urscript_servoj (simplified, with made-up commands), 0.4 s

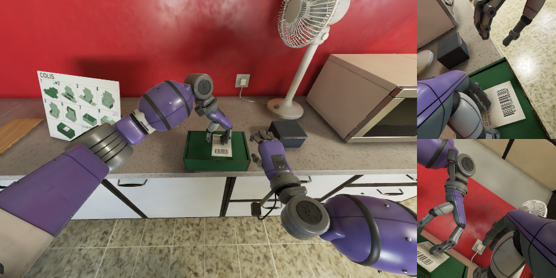R joints 51 64 -80 141 -48 -72 97, 427 -150 1037, 78 8 -62, 61 6 79, 40, tips 15 19 124, 21 74 125, 4 74 125, -13 75 121. L joints 84 12 -61 73 75 -84 -29, 506 -32 988, -10 21 -97, -13 97 23, 40, tips 15 -19 124, 21 -74 126, 2 -73 126, -13 -75 122. Torso joints 491. Base. Head 0 46. Camera 133 0 1385, 69 0 -72, 0 -100 0
right: servoj([0.8950, 1.1209, -1.3955, 2.4688, -0.8425, -1.2547, 1.6916])
right: rq_move(149)
right: set_thumb([0.015, 0.019, 0.124])
right: set_index([0.021, 0.074, 0.125])
right: set_middle([0.004, 0.074, 0.125])
right: set_ring([-0.013, 0.075, 0.121])
left: servoj([1.4592, 0.2128, -1.0685, 1.2699, 1.3112, -1.4722, -0.5031])
left: rq_move(149)
left: set_thumb([0.015, -0.019, 0.124])
left: set_index([0.021, -0.074, 0.126])
left: set_middle([0.002, -0.073, 0.126])
left: set_ring([-0.013, -0.075, 0.122])
set_torso([0.491])
set_base([0.000, 0.000, 0.0000])
set_head([-0.0014, 0.8038])

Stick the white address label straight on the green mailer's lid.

right: servoj([0.9118, 1.4456, -1.3215, 2.4944, -0.7631, -0.9989, 1.8922])
right: set_index([0.021, 0.075, 0.125])
left: servoj([1.4057, 0.2741, -1.0773, 1.4499, 1.2965, -1.4967, -0.3931])
left: rq_move(139)
left: set_index([0.021, -0.075, 0.126])
left: set_middle([0.004, -0.081, 0.128])
left: set_ring([-0.013, -0.076, 0.122])
set_base([0.000, 0.000, -0.0002])
